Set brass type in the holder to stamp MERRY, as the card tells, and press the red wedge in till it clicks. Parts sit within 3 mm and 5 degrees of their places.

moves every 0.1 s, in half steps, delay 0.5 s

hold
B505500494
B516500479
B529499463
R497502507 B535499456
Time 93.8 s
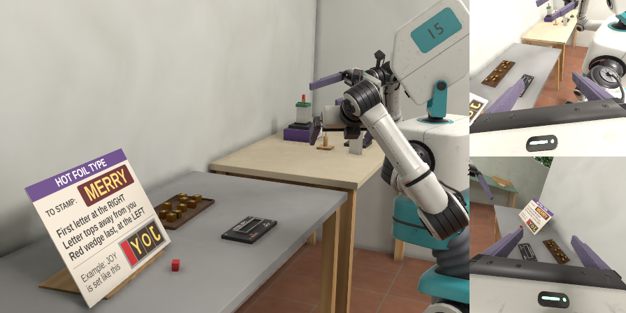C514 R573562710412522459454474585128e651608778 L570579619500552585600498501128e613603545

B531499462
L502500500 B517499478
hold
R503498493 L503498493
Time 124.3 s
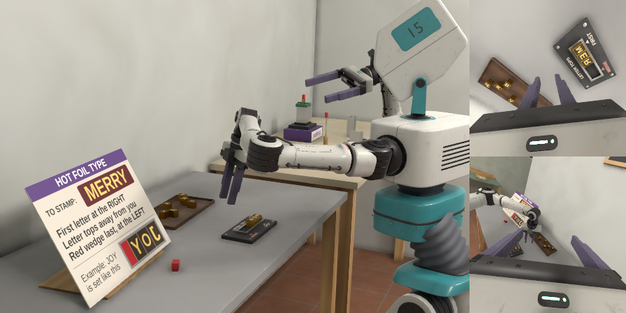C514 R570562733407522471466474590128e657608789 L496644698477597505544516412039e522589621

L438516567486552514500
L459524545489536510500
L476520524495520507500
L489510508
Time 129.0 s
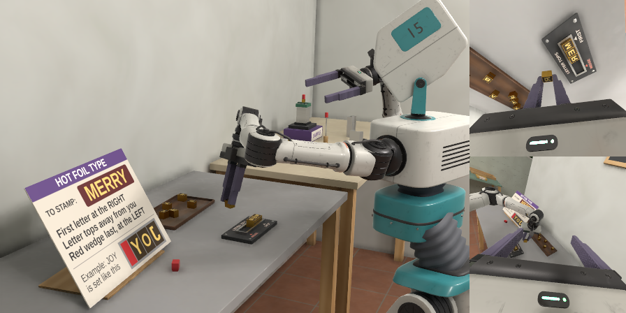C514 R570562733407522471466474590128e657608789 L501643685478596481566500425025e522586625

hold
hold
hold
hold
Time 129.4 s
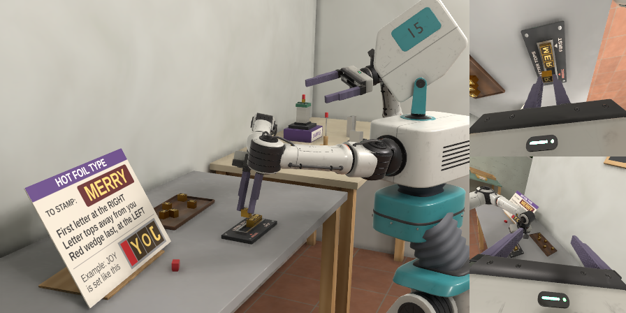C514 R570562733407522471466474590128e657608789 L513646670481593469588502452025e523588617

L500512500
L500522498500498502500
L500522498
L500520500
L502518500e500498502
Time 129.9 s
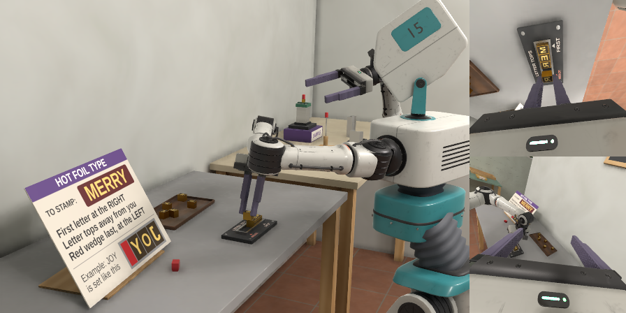C514 R570562733407522471466474590128e657608789 L514647669482593467589502455025e524589616

L500514502
L500510502
L502510502
L502506502
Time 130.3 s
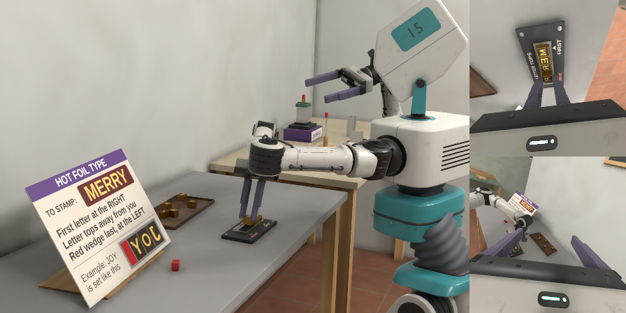C514 R570562733407522471466474590128e657608789 L514651669481593467590503455025e524590616

L503504504
hold
hold
hold
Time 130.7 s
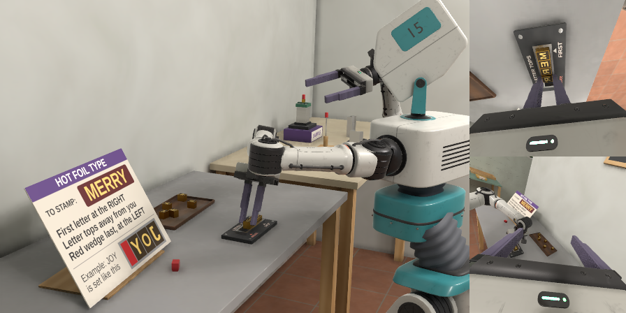C514 R570562733407522471466474590128e657608789 L514654669481593467590503456025e524590616

hold
hold
L500500500500500500500
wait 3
L500500500500500500514
hold
hold
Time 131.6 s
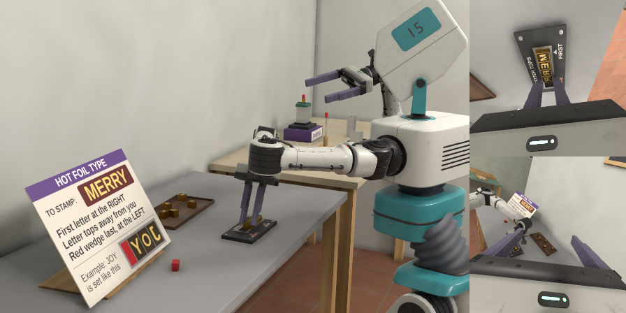C514 R570562733407522471466474590128e657608789 L514654670481592467589503455025e523590617

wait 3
L500494500
L500480500
L491466506506494501500
L468462515520480509500
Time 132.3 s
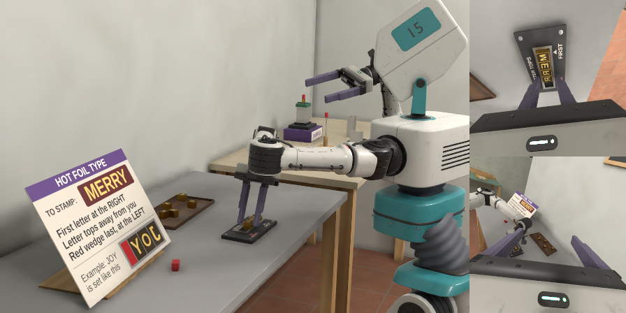C514 R570562733407522471466474590128e657608789 L514655670481592467589503455039e523590617

L445466523531468517500
L430476530538460520500
L423486535541456518500
L419494536542452511500
L416498534542450507500
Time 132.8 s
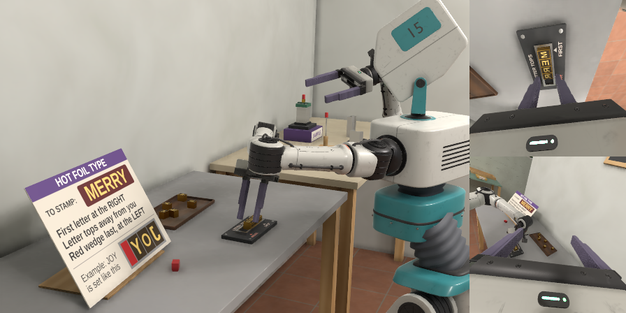C514 R570562733407522471466474590128e657608789 L514650670481593469590504457039e524589616

L417498536541450503500
L417498536538450500500
L415500536538448496500
L415500536535446490500e492496524
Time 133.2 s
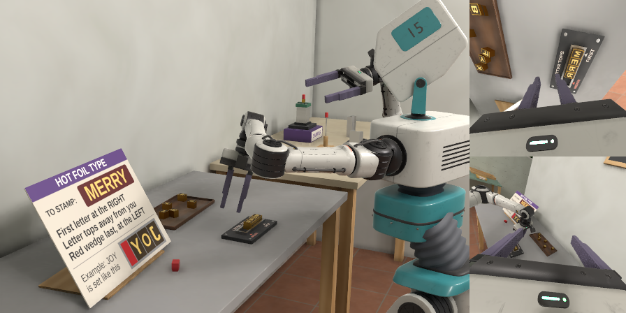C514 R570562733407522471466474590128e657608789 L499645677475596488596524489039e526590611

L415502536532446487500e486488541
L417504536530448483500e484492551
L421508535525450480500
L434516531519456481500
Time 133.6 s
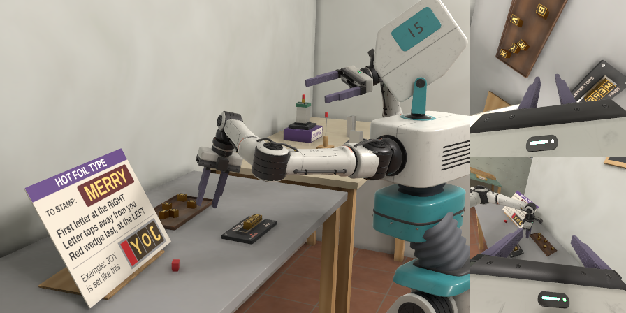C514 R570562733407522471466474590128e657608789 L481644684474596507591522534039e526591610

L458522525512470486500
L476520516507482493500
L491512508
hold
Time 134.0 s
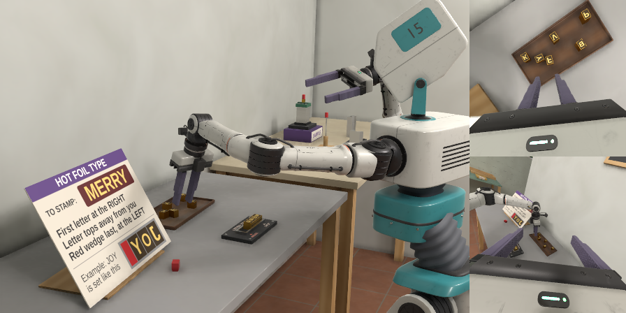C514 R570562733407522471466474590128e657608789 L462644692478595521570500571039e523590619

L500500500500500500500
hold
hold
L499512504
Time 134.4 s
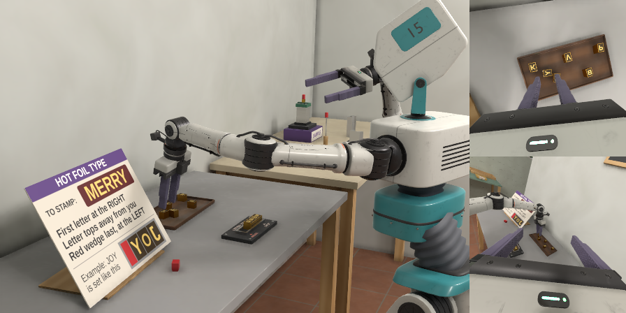C514 R570562733407522471466474590128e657608789 L451648697484595526550485585039e520590632

L495524509
L496528511
L495528509
L497522507
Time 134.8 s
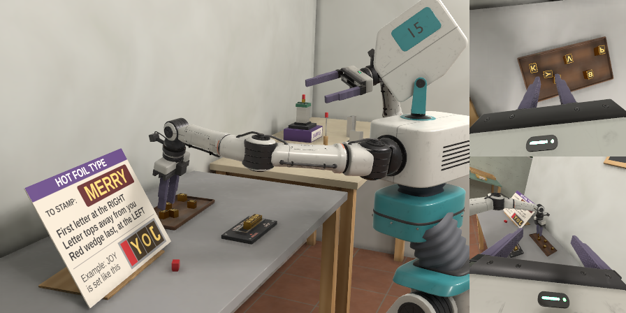C514 R570562733407522471466474590128e657608789 L451649697484595527549484586039e520591632

L497514505
L498514502500500500476
L498514502
hold
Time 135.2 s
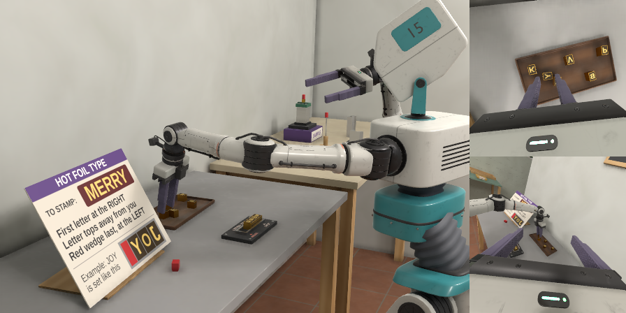C514 R570562733407522471466474590128e657608789 L450653698484595527549484586039e520592634

hold
hold
hold
hold
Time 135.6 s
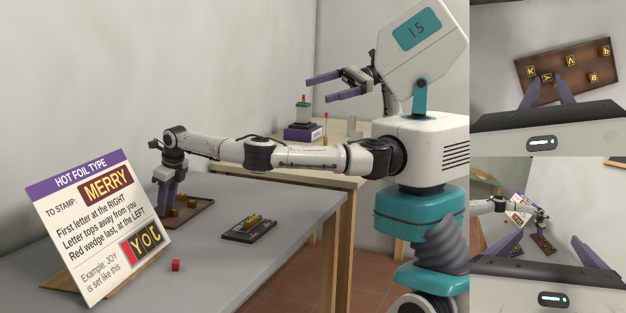C514 R570562732407522471466474590128e657608789 L450654699484595528549484586039e520593634

hold
L497504496496500503500
L497492496493500507500
L500480500486498516500
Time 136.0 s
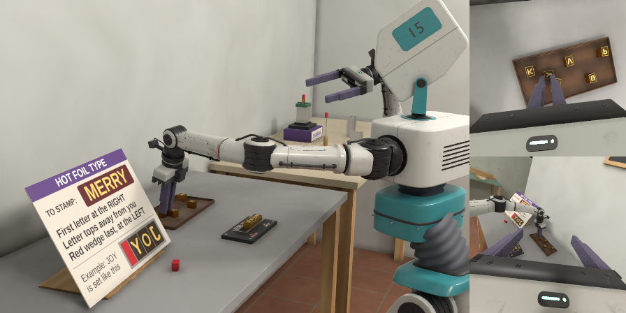C514 R570562732407522471466474590128e657608789 L450654700484595528549483585015e520593635

L505472503482498525524
L509482505484498523500
L509494507488498516500
hold
hold
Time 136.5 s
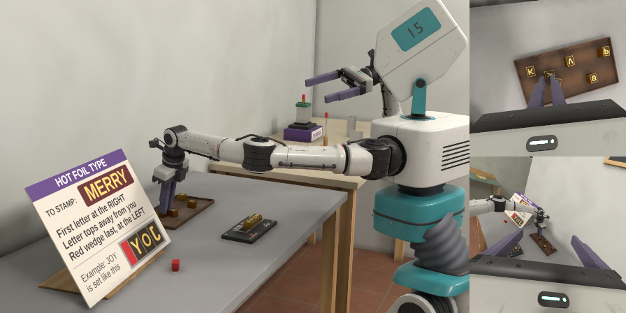C514 R570563733407522471466474590128e657608789 L449654699482595526550486586015e520593634

hold
hold
hold
L494510503500502500500
